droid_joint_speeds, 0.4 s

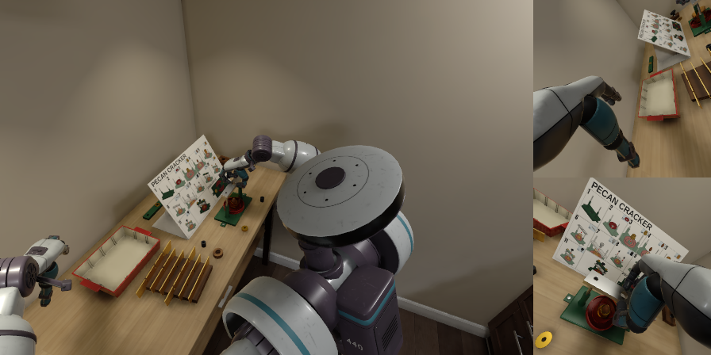R joints 75 59 -42 118 61 -74 27, 695 -255 155, 1 1 -100, 93 36 2, 14, tips 25 35 133, 26 81 135, 9 56 79. L joints 45 89 -7 119 86 -54 -9, 640 448 281, 27 13 -95, -80 59 -15, 119, tips 21 14 152, 30 -130 154, 6 -130 154. Torso joints 453. Base. Camera -61 406 1011, 51 -59 -63, -73 -68 6

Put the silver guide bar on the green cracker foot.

[-0.02, 0.00, -0.01, 0.00, -0.02, 0.02, 0.00, 1.00, 0.000, 0.000, 0.000, 0.000, 0.000, 0.000, 0.000, 0.000, 0.000, 0.00, 0.00, 0.00, 0.00, 0.00, 0.00, 0.00, 0.00, 0.000, 0.000, 0.000, 0.000, 0.000, 0.000, 0.000, 0.000, 0.000, 0.000, 0.000, 0.000, 0.000]
